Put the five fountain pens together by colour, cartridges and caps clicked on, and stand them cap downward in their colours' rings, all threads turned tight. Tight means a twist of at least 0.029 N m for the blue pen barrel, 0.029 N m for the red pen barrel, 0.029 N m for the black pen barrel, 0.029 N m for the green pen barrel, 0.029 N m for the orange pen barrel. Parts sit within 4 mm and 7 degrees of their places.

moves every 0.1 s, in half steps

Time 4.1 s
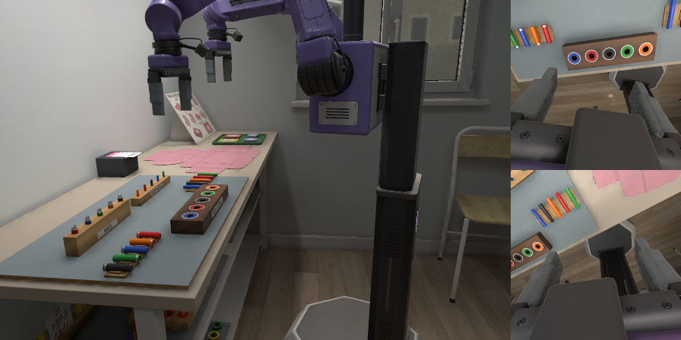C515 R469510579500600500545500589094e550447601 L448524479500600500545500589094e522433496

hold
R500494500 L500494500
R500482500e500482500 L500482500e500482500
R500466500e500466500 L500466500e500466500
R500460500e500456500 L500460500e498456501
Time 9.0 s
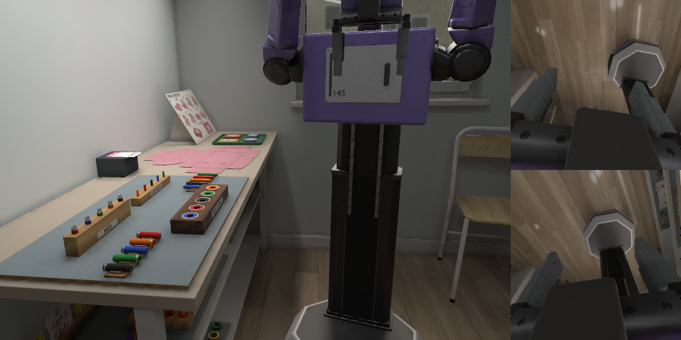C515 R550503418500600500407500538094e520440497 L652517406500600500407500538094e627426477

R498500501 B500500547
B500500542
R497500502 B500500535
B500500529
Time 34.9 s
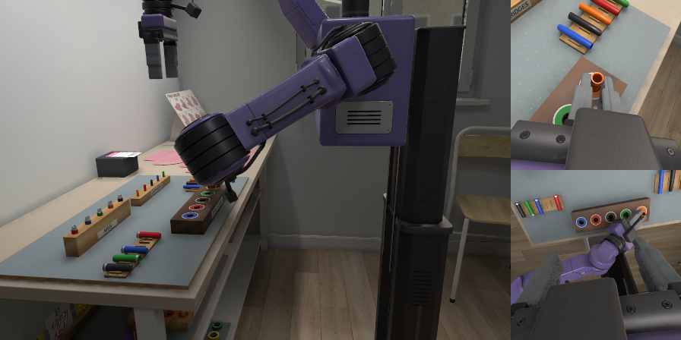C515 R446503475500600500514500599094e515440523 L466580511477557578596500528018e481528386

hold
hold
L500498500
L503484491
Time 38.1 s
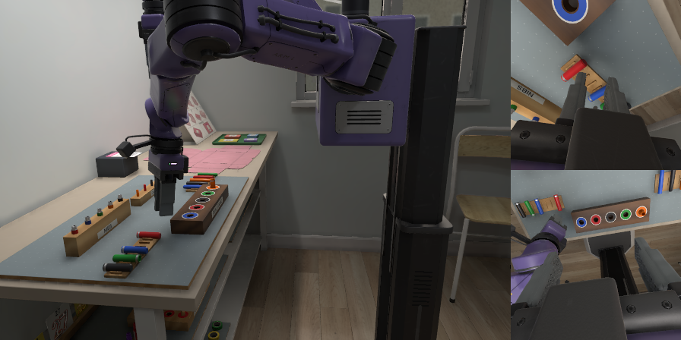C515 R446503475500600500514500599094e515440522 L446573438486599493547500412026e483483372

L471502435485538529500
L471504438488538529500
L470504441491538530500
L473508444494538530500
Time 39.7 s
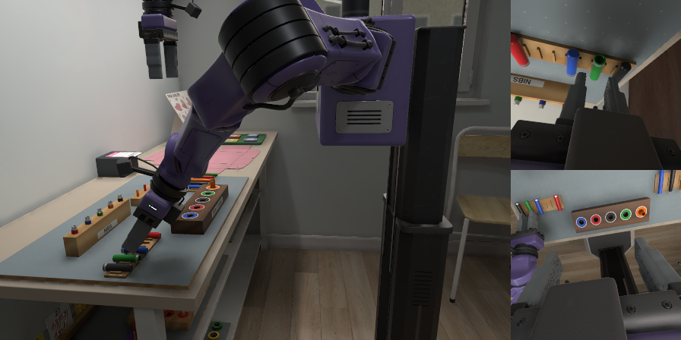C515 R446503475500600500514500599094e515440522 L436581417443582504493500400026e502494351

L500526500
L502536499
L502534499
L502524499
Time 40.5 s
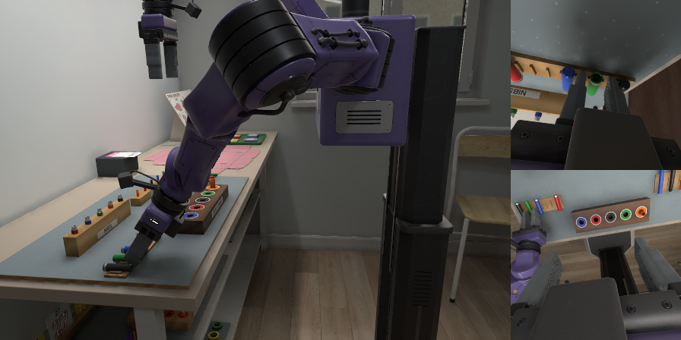C515 R446503475500600500514500599094e515440522 L436588417443582504493500400026e500496353

L501500502498502501474
hold
hold
L500500500500500500500
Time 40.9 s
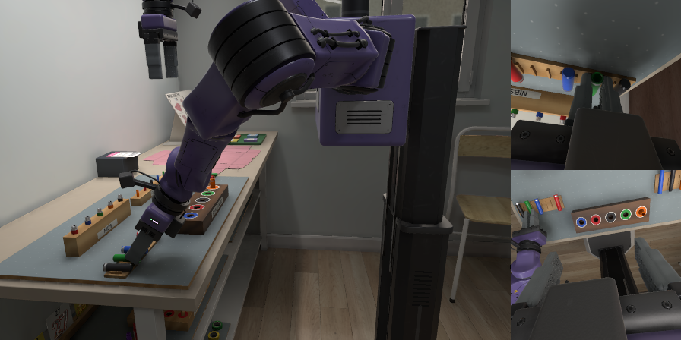C515 R446503475500600500514500599094e515440522 L436588417443582504492500400014e500496353

L500490500502498499500
L500472500501496497500
L503456501499488491500
L507448503499478484500
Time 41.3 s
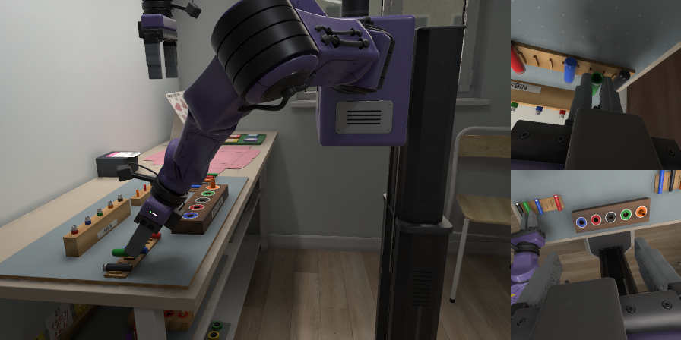C515 R446503475500600500514500599094e515440522 L436583417445583502496500400014e500494353

L511452509501470476500
L515460519502466470500
L517468529502464467500e460470534
L521474536505462468500
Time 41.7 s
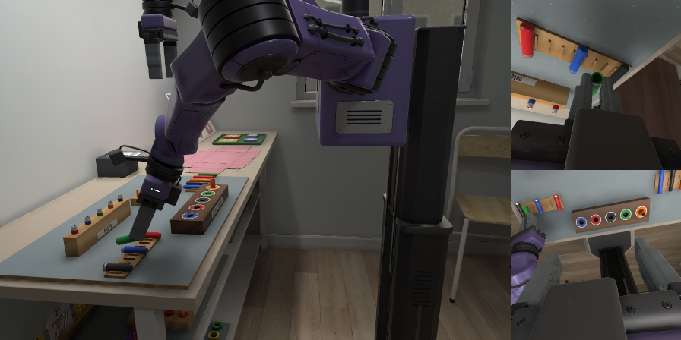C515 R446503475500600500514500599094e515440522 L438577420459591494515500401014e496489356

L523476542506462470500
L525480546509462470500
L525482548509462470500
L525486553512462471500
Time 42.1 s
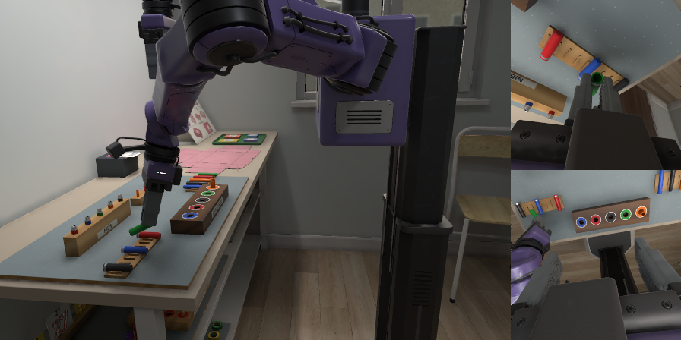C515 R446503475500600500514500599094e515440522 L442573427477597491537500407014e490485363

L525488556512462471500
L527490559515462471500
L528490561516462473500e476496533
L528490561518462473500
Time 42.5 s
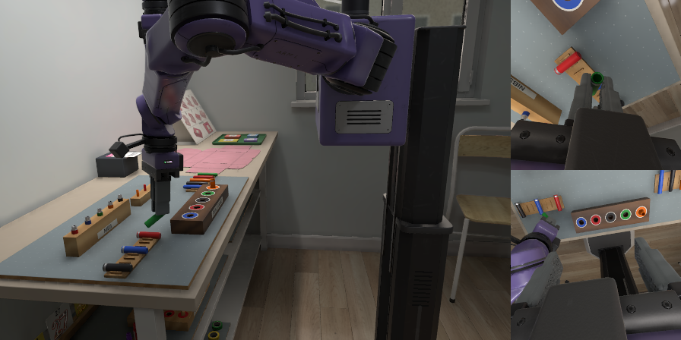C515 R446503475500600500514500599094e515440522 L447572437495600496557500418014e484482370

L527492563520462475500
L527492566521462477500
L526492569522462478500
L526492569523462480500
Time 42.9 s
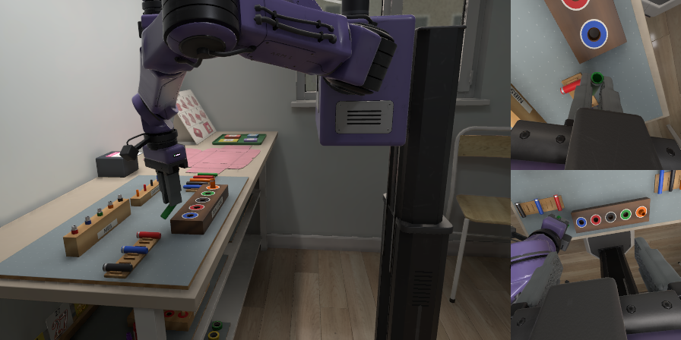C515 R446503475500600500514500599094e515440522 L451570448508599508573500432014e482482374

L526492569526462481500e493516507
L526494569526462481500e493520504
L525494570527462482500
L522492569528462484500
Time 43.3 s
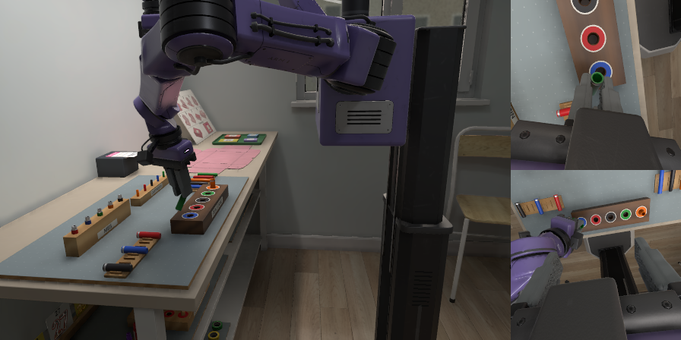C515 R446503475500600500514500599094e515440522 L455569460515596525586500450014e480484376

L520492571529462486500
L520492571530462487500
L522494569531462489500
L522494569531464492500
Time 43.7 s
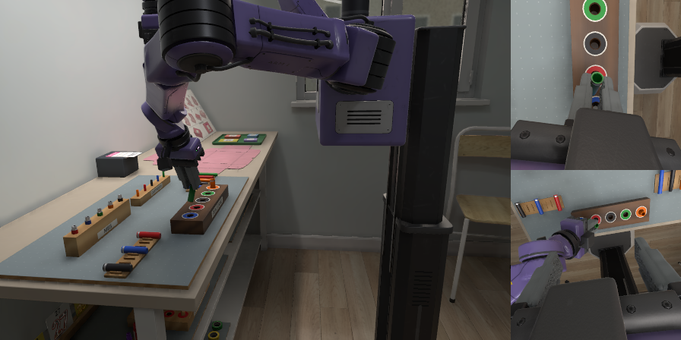C515 R446503475500600500514500599094e515440522 L459568472514589544595500470014e480487376

L519492569532464493500e499518498
L518492567532462493500e498516501
L515494567531462496500e496512505
L514496565532462498500
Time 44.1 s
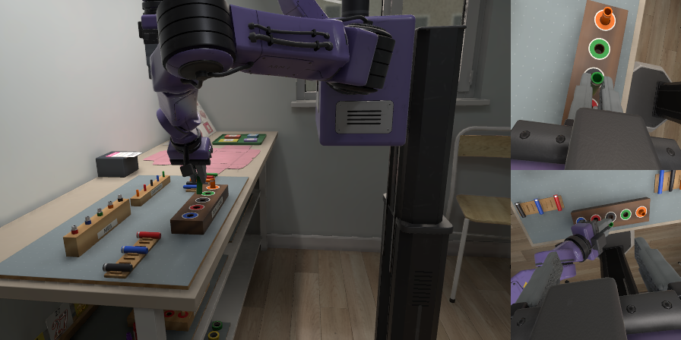C515 R446503475500600500514500599094e515440522 L461567483505579560600500491014e480489376

L513496563531462499500
L514498558529464500500e489504517
L515498555528468503500e496558498
L514504551529468505500
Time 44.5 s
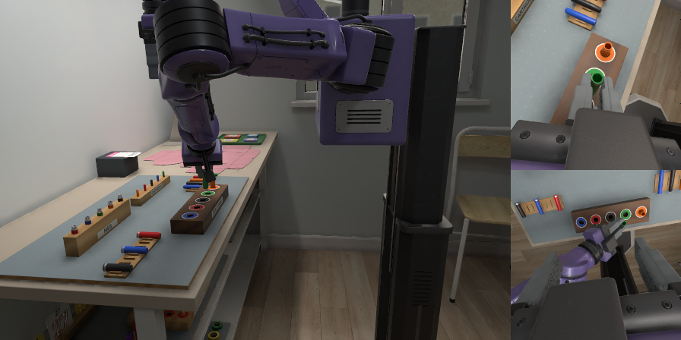C515 R446503476500600500514500599094e515440522 L464567493492569572599500511014e478490379

L506510542529466505500
L498522526525468505500
L492528510518476505500
L494524502
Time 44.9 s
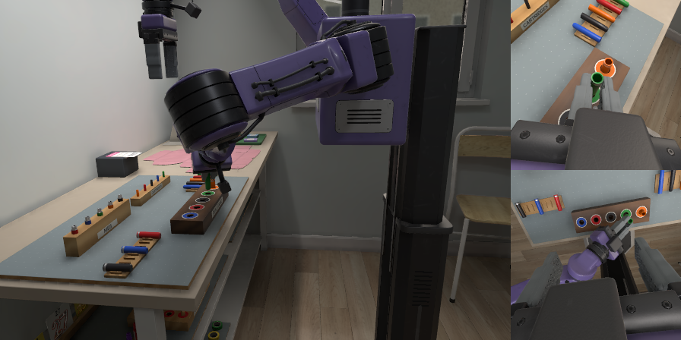C515 R446503475500600500514500599094e515440522 L464570497478558578596500527014e482512375

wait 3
L500500500
hold
L501502502
L501508502
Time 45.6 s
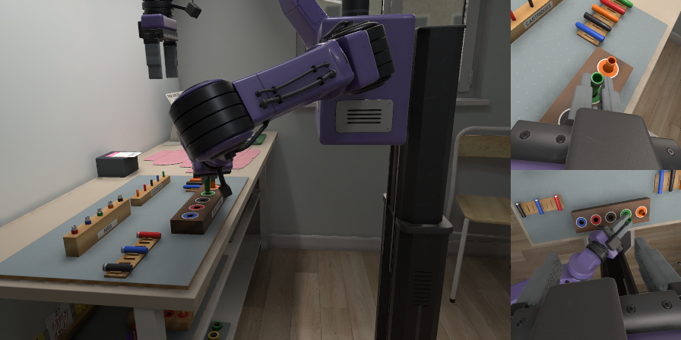C515 R446503475500600500514500599094e515440522 L464571497477557579596500528014e483515374

L502512503
L501514502
L501514502
L500516500
